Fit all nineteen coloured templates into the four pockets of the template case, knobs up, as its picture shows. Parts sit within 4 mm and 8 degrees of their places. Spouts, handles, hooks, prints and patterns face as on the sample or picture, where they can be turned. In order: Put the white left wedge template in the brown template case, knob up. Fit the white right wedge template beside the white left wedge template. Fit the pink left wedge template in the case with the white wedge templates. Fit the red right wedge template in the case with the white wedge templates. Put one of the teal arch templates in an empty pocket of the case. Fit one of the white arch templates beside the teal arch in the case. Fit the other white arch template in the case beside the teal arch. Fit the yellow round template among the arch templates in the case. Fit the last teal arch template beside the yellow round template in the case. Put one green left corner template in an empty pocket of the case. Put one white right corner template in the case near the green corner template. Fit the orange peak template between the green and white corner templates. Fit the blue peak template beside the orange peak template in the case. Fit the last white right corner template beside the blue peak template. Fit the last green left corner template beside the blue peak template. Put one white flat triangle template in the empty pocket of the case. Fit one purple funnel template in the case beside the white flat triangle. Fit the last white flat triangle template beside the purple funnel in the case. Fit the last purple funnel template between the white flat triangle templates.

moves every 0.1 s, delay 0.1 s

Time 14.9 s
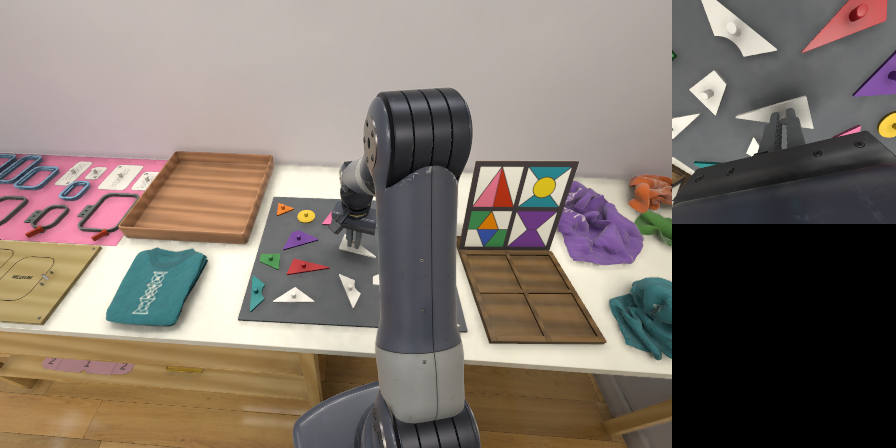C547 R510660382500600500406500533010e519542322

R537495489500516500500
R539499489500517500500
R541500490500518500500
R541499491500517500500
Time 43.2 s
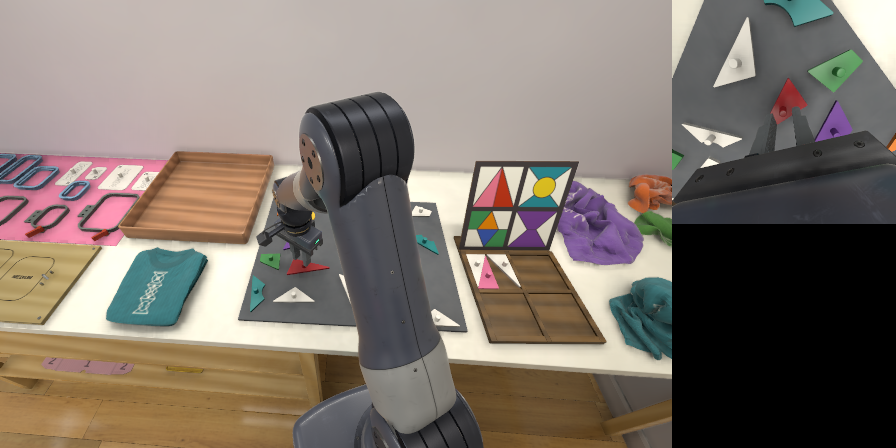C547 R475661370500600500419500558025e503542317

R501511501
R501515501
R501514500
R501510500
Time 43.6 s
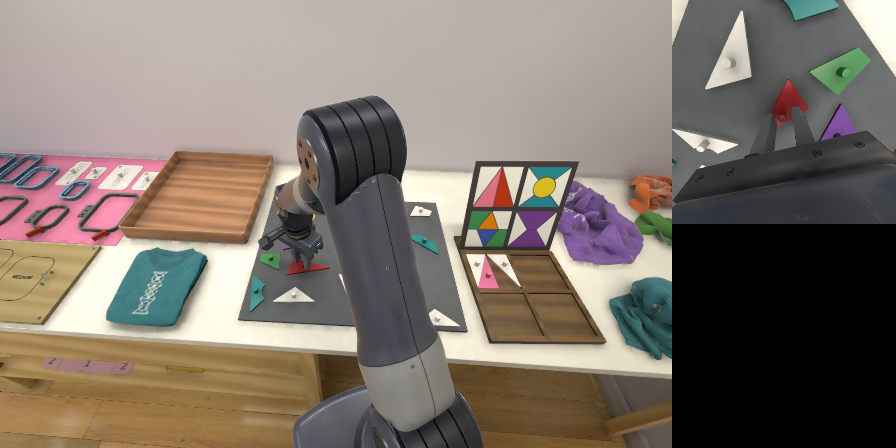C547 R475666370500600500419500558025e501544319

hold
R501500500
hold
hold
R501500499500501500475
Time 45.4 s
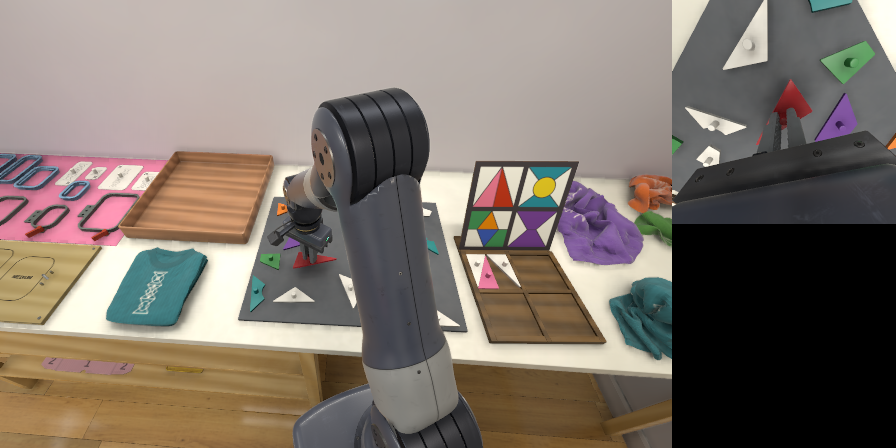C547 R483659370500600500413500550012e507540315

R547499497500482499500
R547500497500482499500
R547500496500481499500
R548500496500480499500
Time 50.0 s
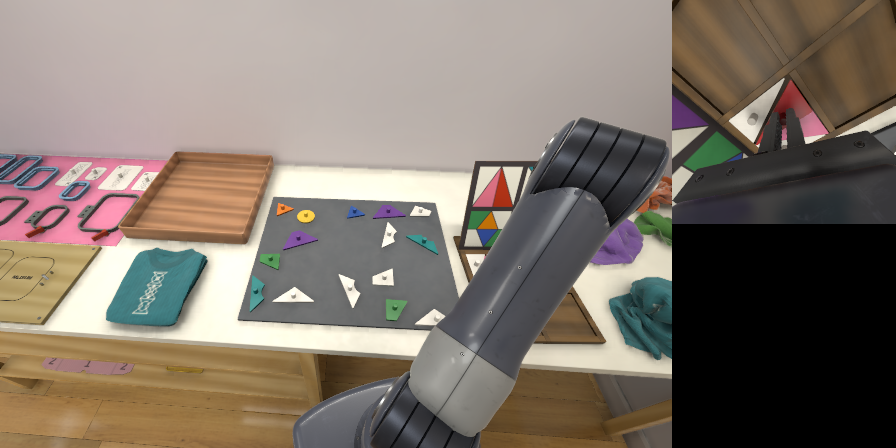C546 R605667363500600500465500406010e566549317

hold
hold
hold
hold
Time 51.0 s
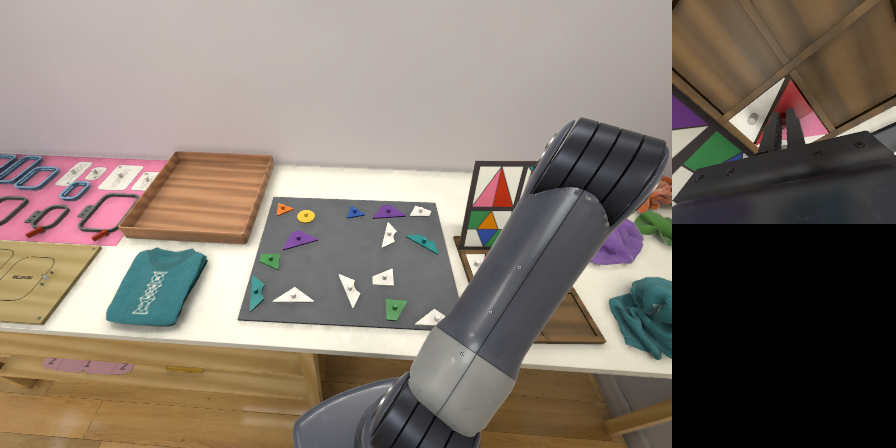C547 R605667363500600500465500406010e566549317

R503497499500498500500
hold
hold
R500499500
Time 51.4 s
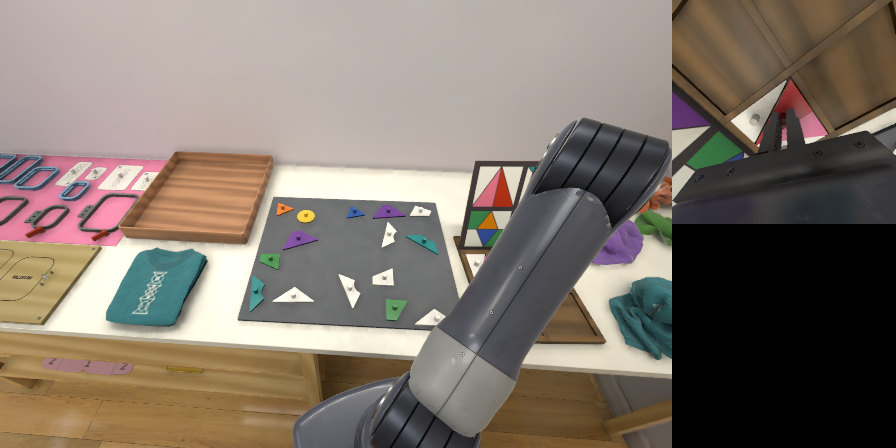C547 R606666363500600500467500406010e566549316

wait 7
R499500499
R499501499
R500503499
R500504499
R500503500
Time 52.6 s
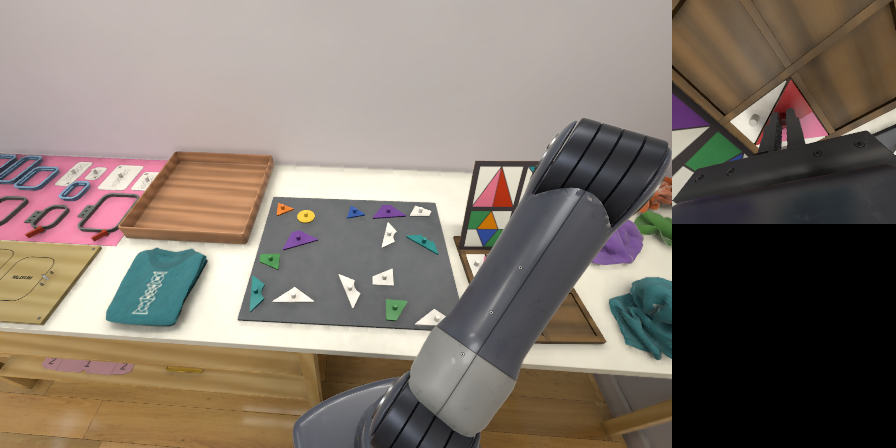C547 R605667363500600500467499406010e566549317

R500502500
hold
R499501499
hold
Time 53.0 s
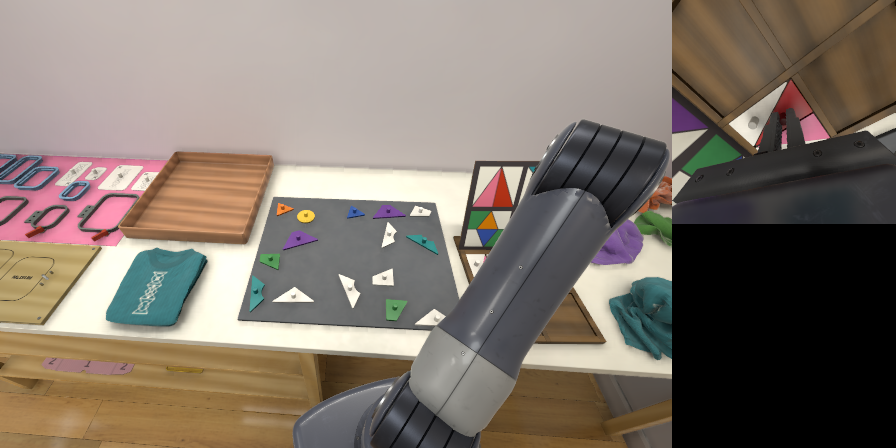C547 R606668363500600500467500406010e566550317

hold
R500499500
hold
R500500500500500500515
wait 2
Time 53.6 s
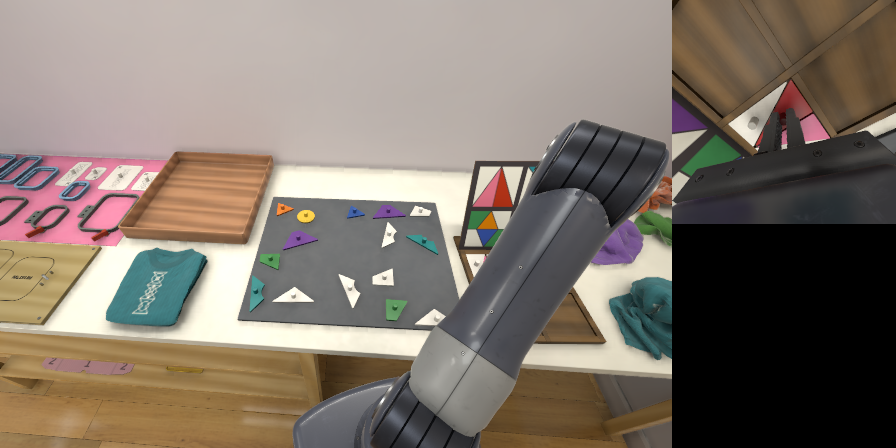C547 R606668363500600500467499406011e567550317

R499499499
R499497499
R500493499
R497489500
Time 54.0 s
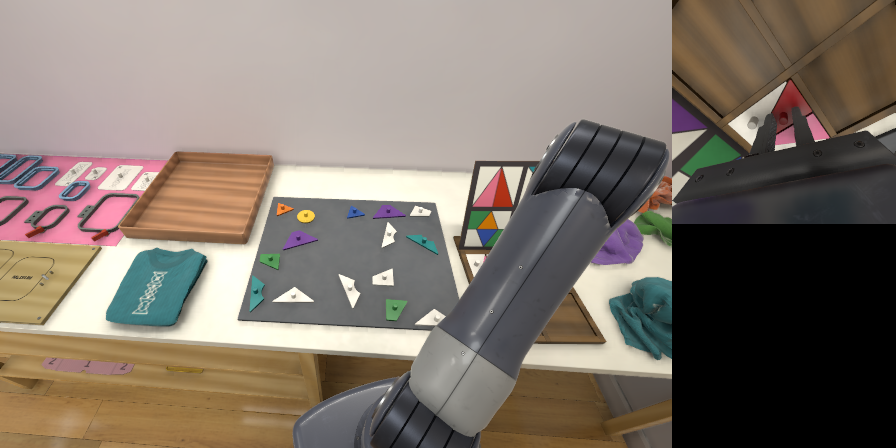C547 R605668363500600500467499406025e566549317

R492485499
R482484498500499500500
R470487498
R459492497
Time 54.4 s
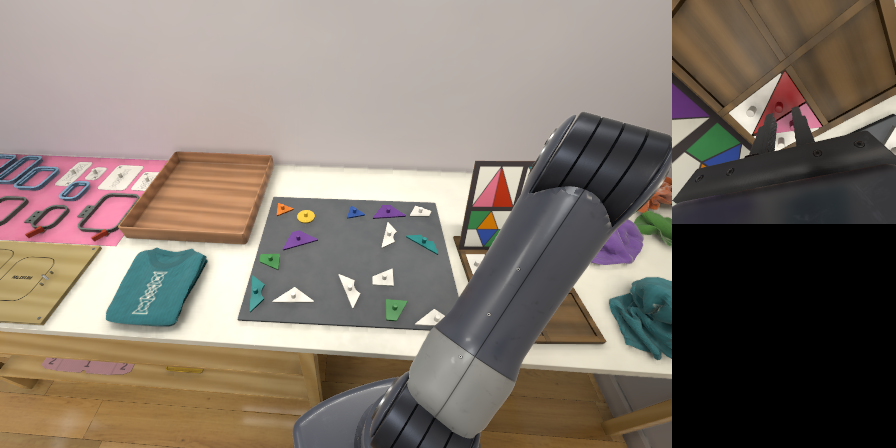C546 R600662362500600500468500405025e560544314

R451496496500499500500
R449499496
R447500496500499500500
R447500496
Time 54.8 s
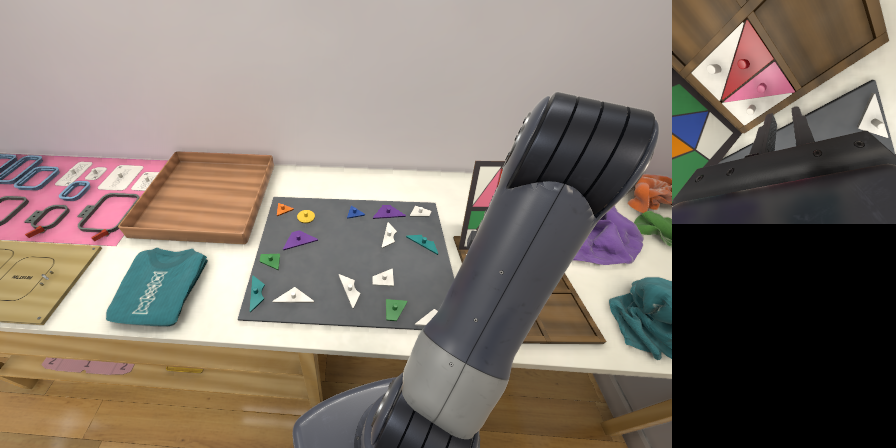C547 R579660361500600500468500405025e549538311

R448500496500499501500
R448500496500498501500
R449500496
R449500496501499501500
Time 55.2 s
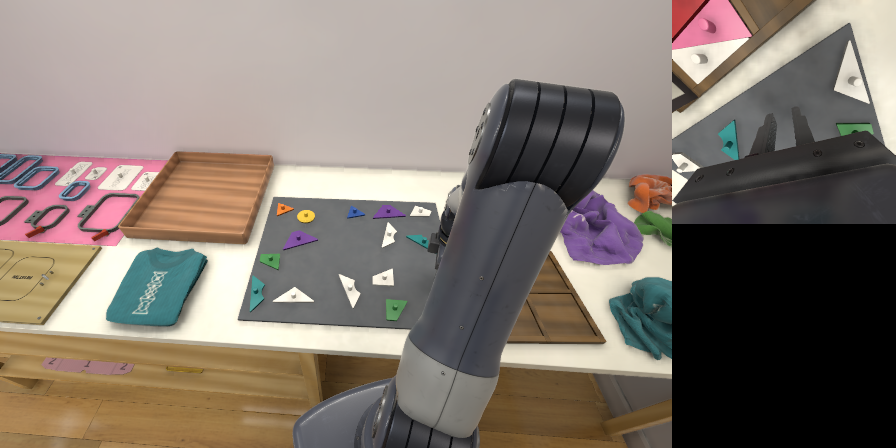C547 R559660359500600499470500405025e540536309

R449501496
R448501496500499501500
R448501497
R449500497500499501500
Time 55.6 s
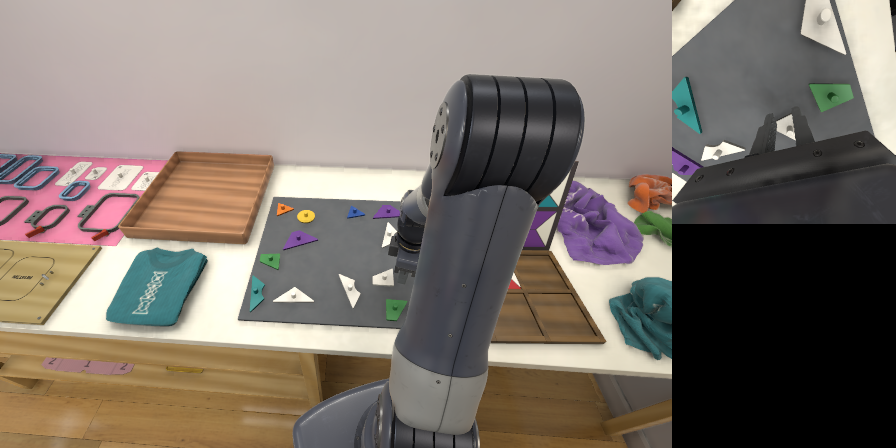C546 R533661357500600500472500404025e528533307

R449500496
R448501496500499501500
R449501497500499501500
R449500497500499501500
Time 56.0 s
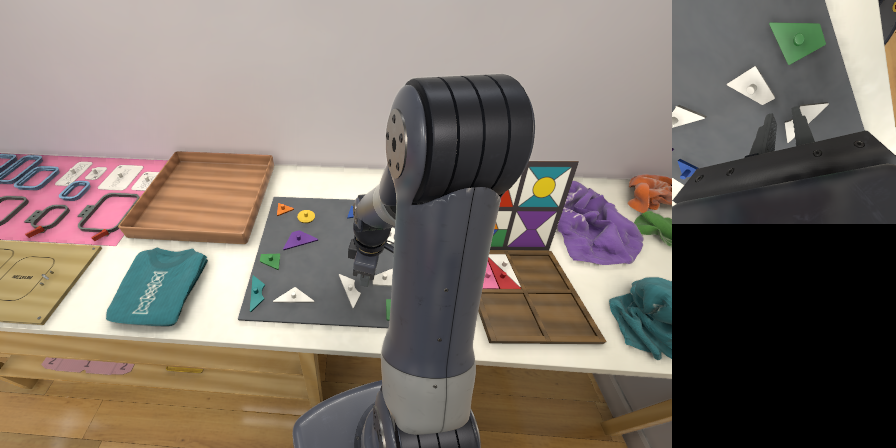C546 R510661355500600500473500404025e518534307

R448500496500499501500
R447501496500499501500
R448501497500499501500
R449500497500499501500
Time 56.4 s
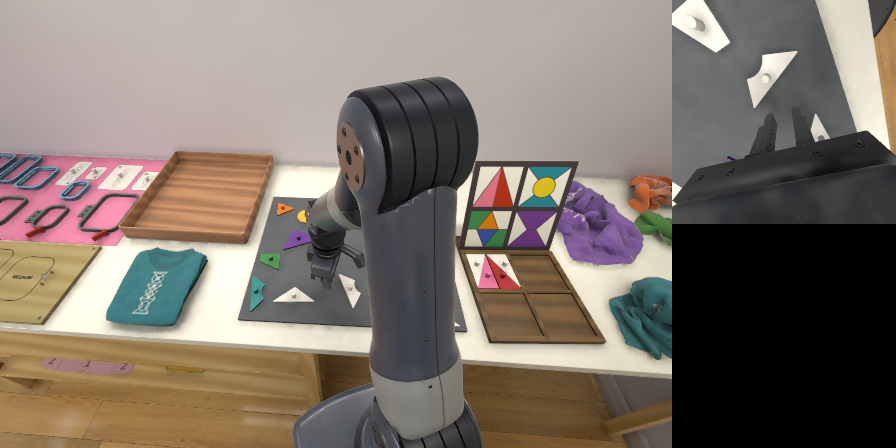C546 R490662354500600500474500403025e510535307

R449500497500499501500
R449500497
R449500497500499501500
R453500497
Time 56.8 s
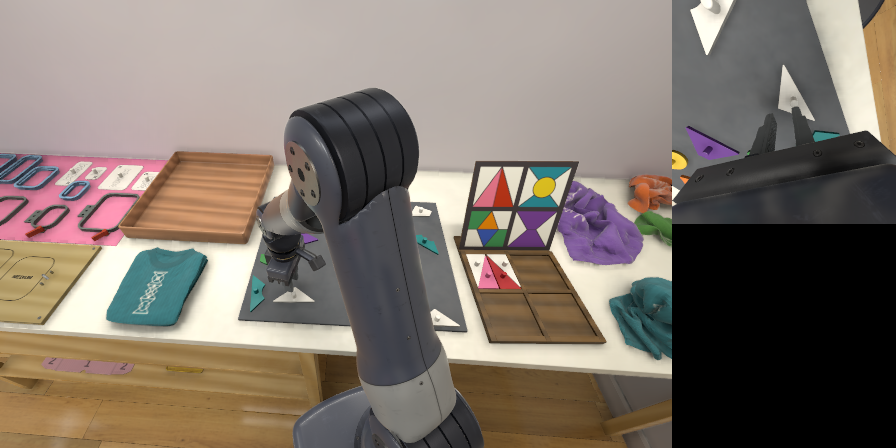C546 R468662352500600500476500403025e499538308

R460500497500499500500
R470500497
R482500498500499501500
R492500500
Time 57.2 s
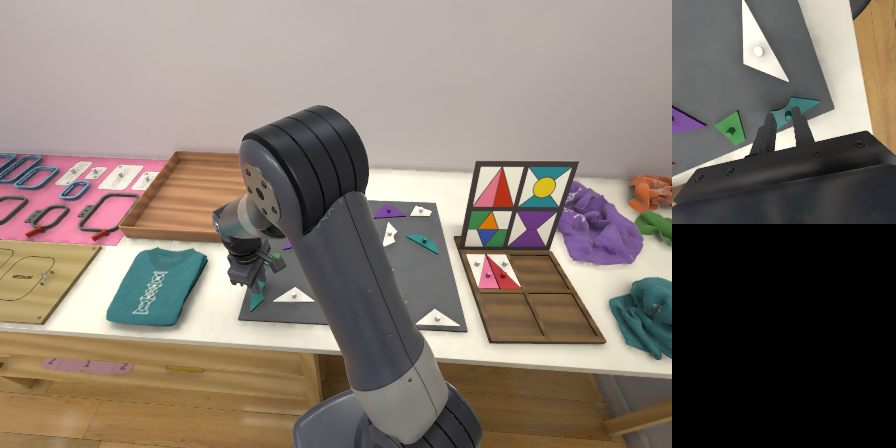C546 R449662351501600500477500403025e489542308

R498500500
hold
hold
R501500500
R502505500
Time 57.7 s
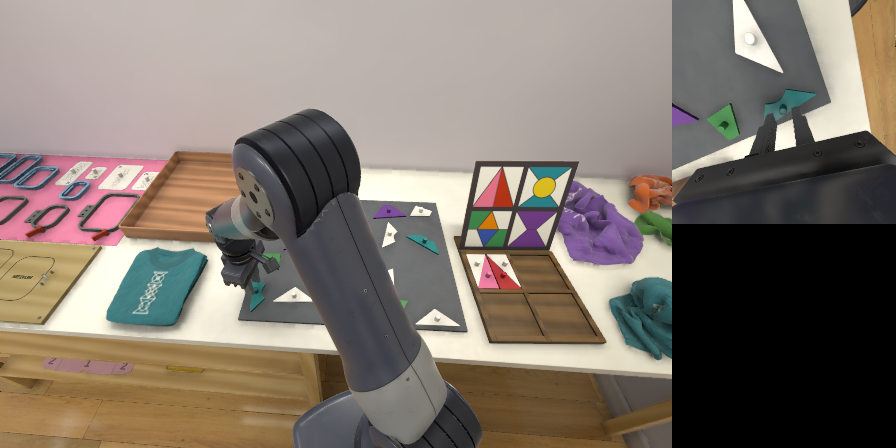C546 R447662351500600500478500403025e489543308

R503511500
R503512500
R502511500
R502506499
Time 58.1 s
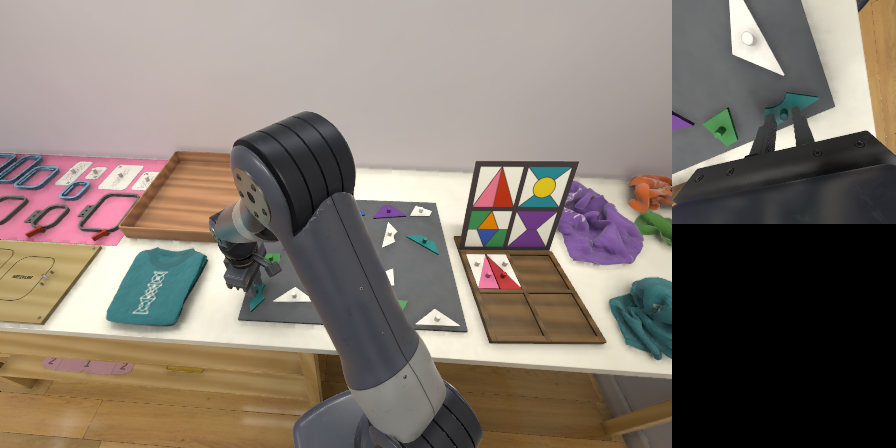C547 R448666351500600500478500403025e488544310

hold
hold
hold
R500500500500500500475
hold
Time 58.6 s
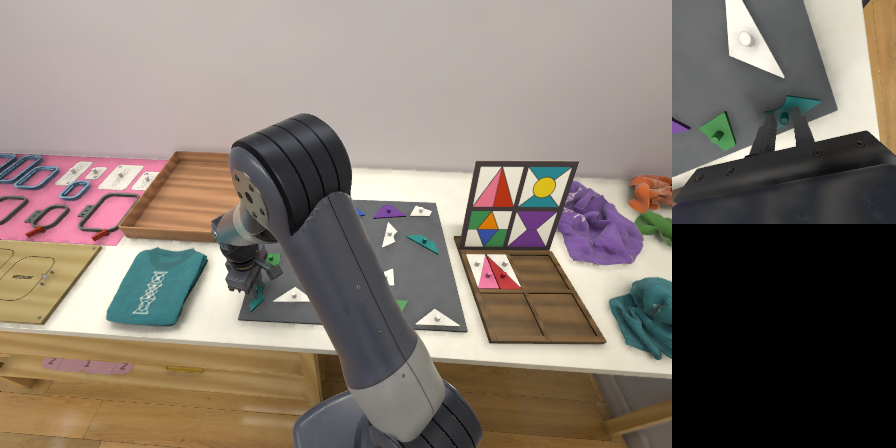C546 R448668351500600500478500403025e487545311

R501499500
hold
hold
hold
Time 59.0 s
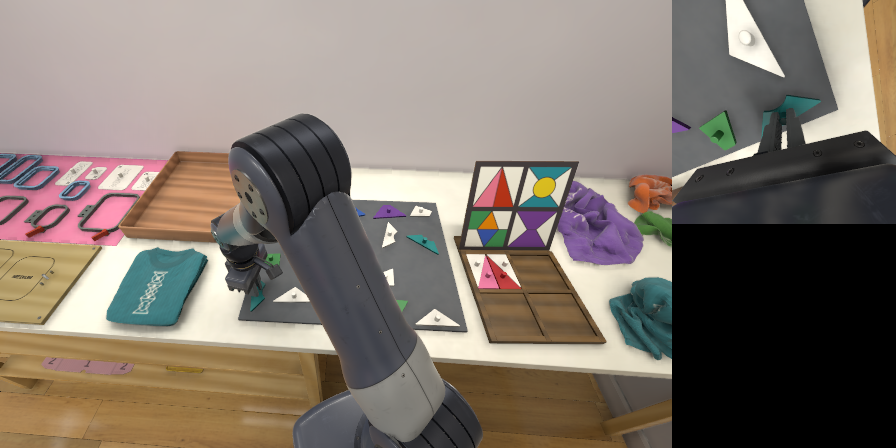C546 R448668351500600500478500403010e487545311

R501499499
R501494499
R502488500
R506482501500501500500
R513480501500503500500
R526482503500507500500
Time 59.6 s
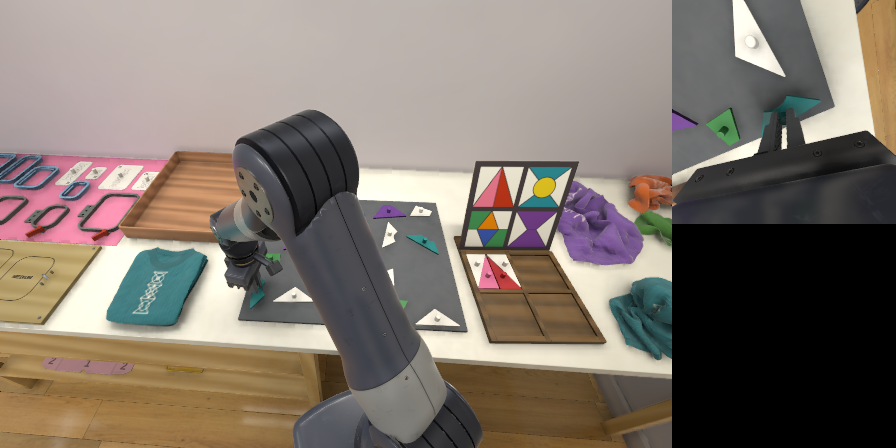C547 R449662351500600500476500403010e491542308

R538486505500510500500
R548493506499512500500
R553497507500514500500
R554499507500514500500
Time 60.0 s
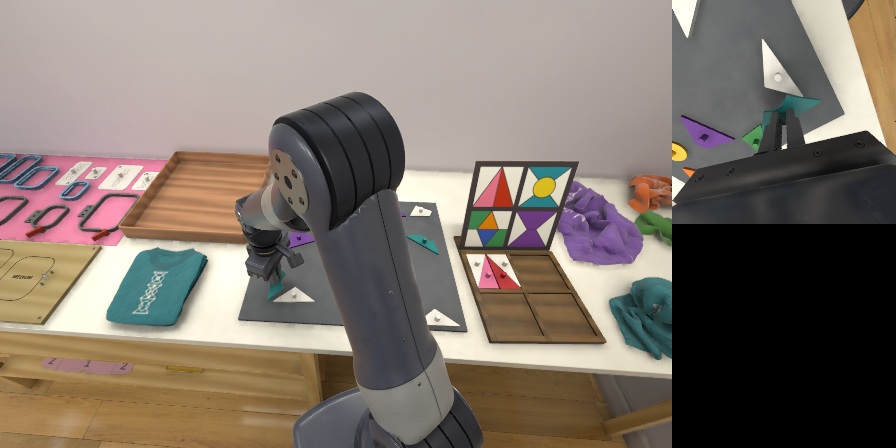C546 R467658353499600499461499408010e502536306

R554500507500514499500
R554500507500514499500
R554500508500514499500
R554500508500514499500
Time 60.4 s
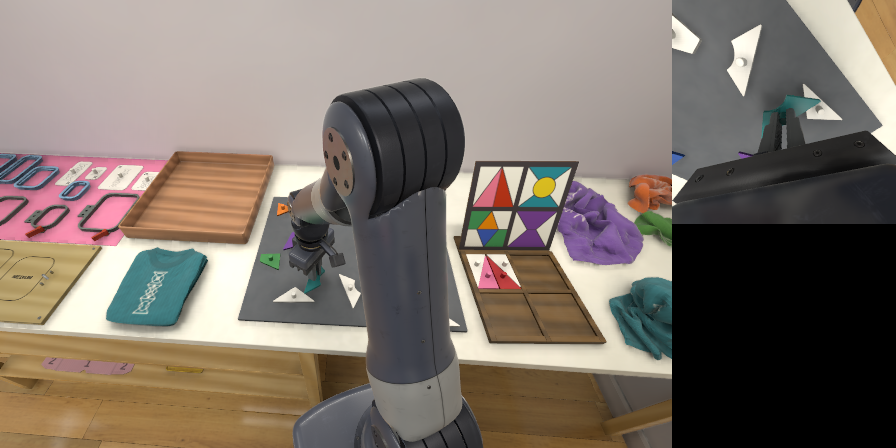C547 R488658356499600500444499417010e510534306

R555500507500514499500
R554500507500514500500
R554500507500514500500
R554500507500514499500
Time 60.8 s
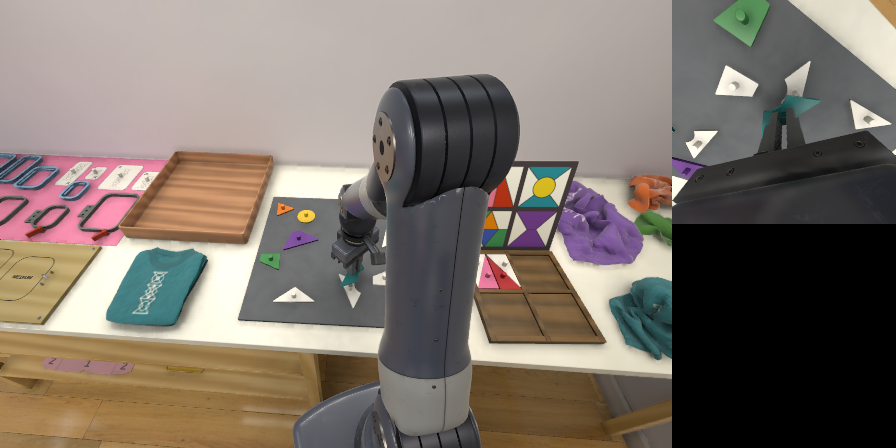C546 R511658360499600499427499431010e520533307

R554499508500514499500
R555499508500514499500
R555500508500514499500
R554500507500514499500
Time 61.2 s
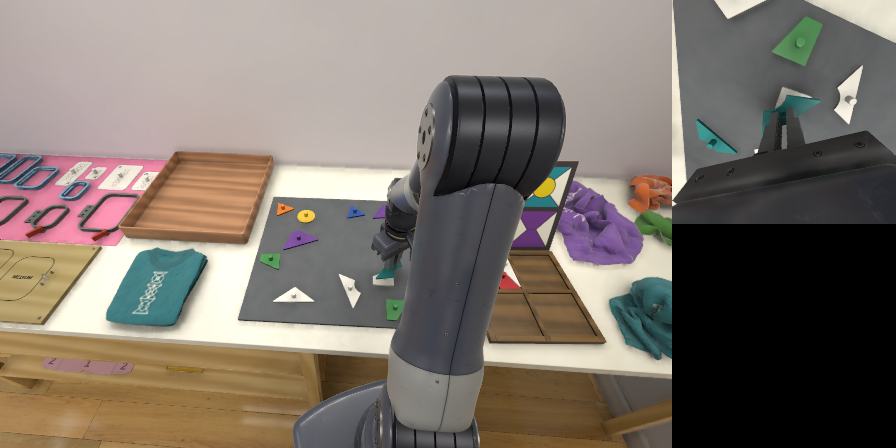C547 R538658363499600499413499451010e533535310

R554500508500514499500
R553500508500514499500
R553500508500514499500
R554500507500514499500
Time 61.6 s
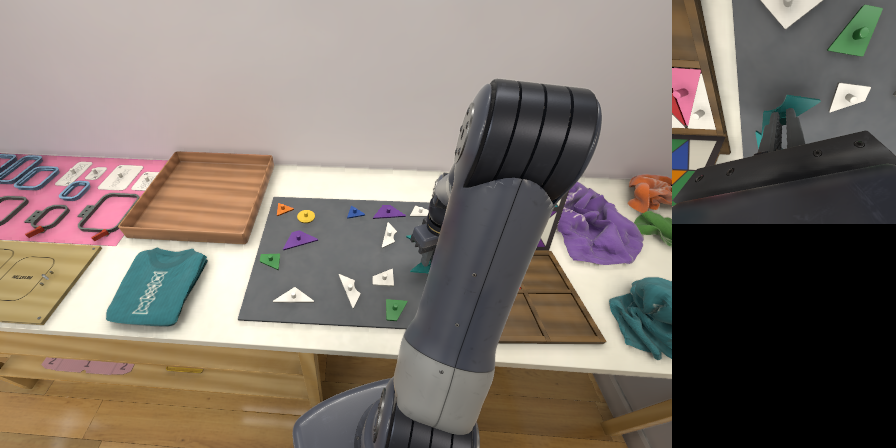C547 R561658367499600499404499471010e543538313

R554500507500514500500
R553499507500514500500
R554499507500514499500
R554500507500514499500
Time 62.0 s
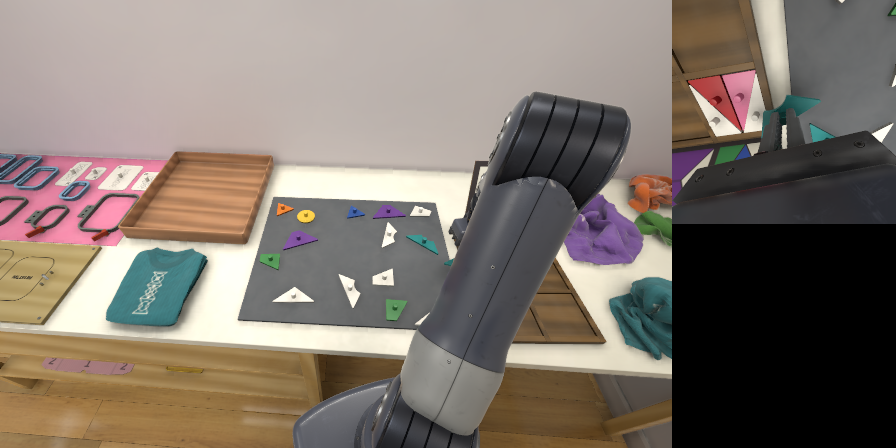C547 R585658370499600499400499492010e555544317

R553500507501514499500
R553499507501514499500
R552499507500514500500
R551500507500514500500
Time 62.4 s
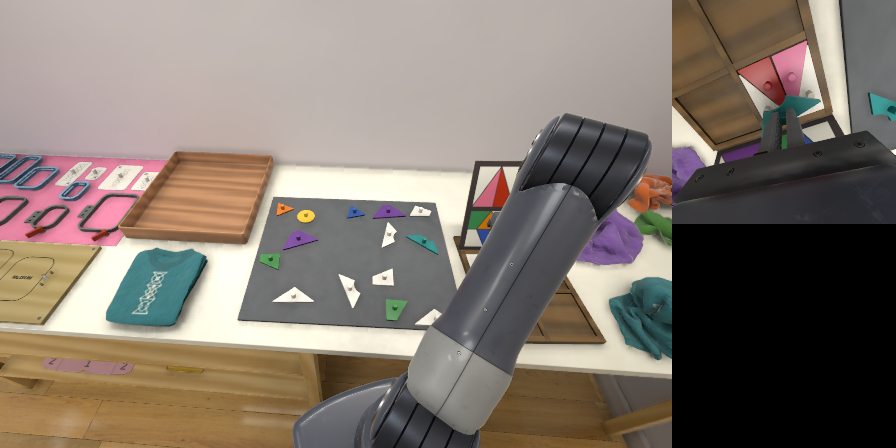C547 R606658373499600500401499511010e564550319

R549501507500513499500
R541503505500511499500
R529506503500508499500
R516510502
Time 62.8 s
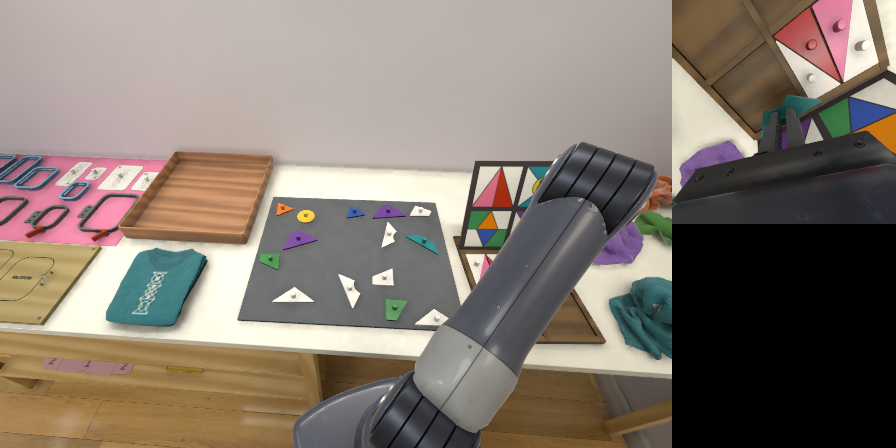C547 R627659376499600499405499530010e575561322

R505512501500501500500
R501511500501501500500
R500508499
R499504499
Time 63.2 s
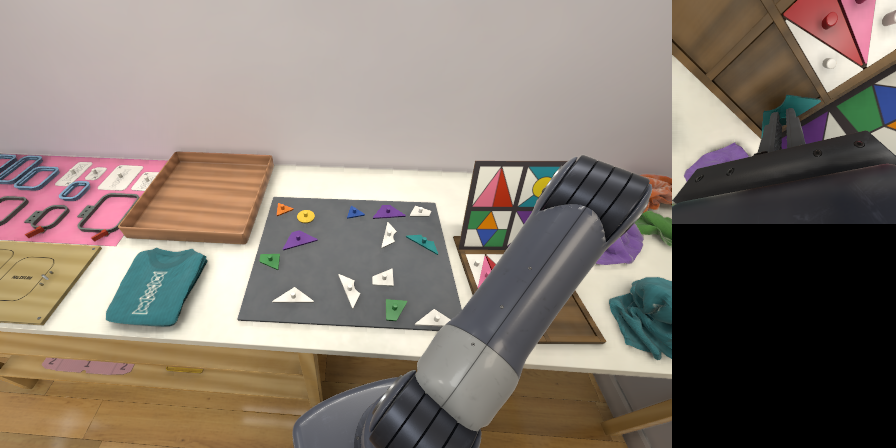C547 R632664377499600500406500534010e579566324

hold
hold
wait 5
R499500500
R498501501
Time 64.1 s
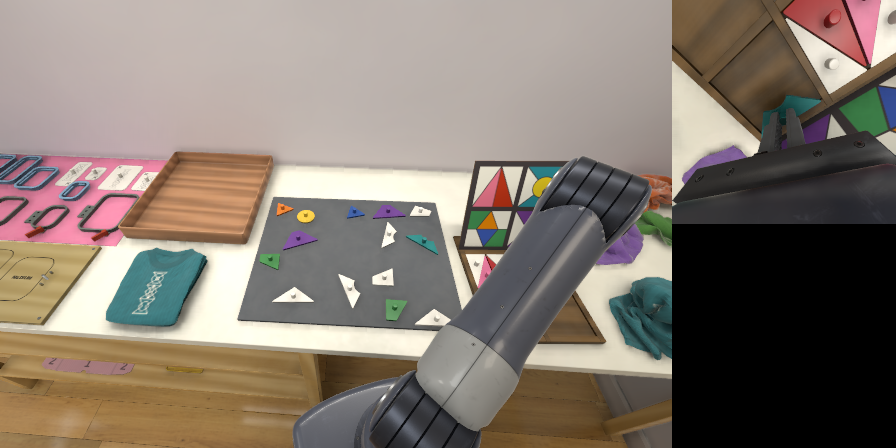C547 R631665377499600500406499534010e579566324

R498503501
R499504500
R500504500
R500503501
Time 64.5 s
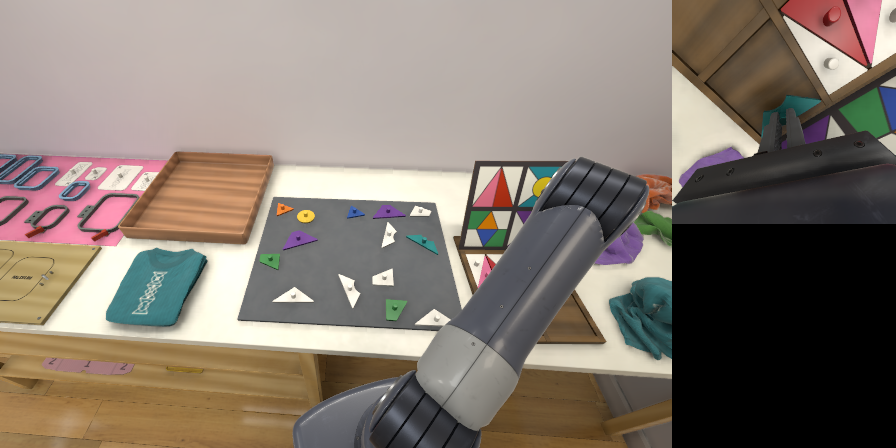C547 R631667378500600500406500534010e579567324

hold
R499501500
hold
hold
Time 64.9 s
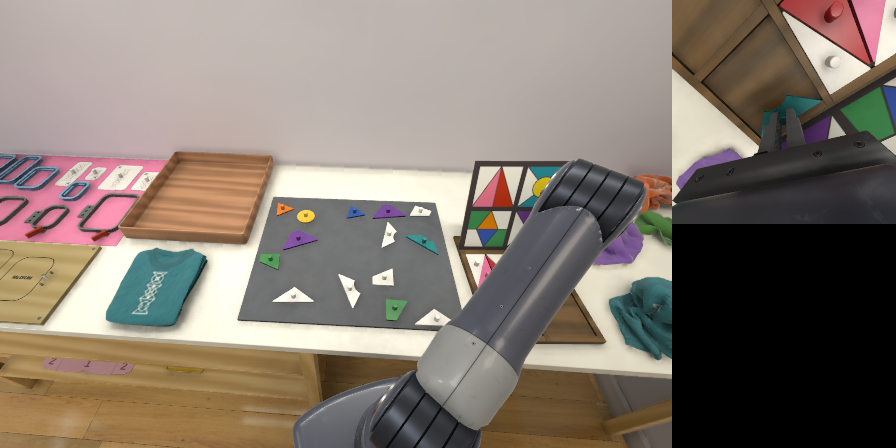C547 R631668378500600500406500534010e580568325

hold
R500499500500500500515
hold
hold
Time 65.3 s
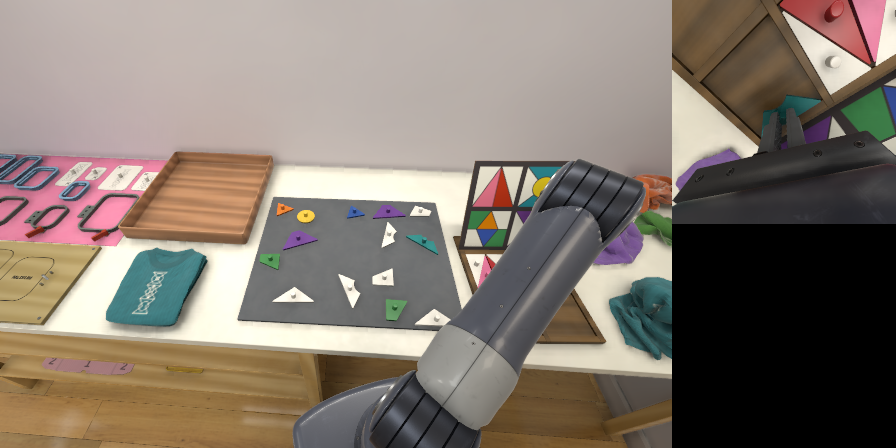C547 R631668378499600500406500534020e580568325

R499500499
hold
R499499499
R499496499
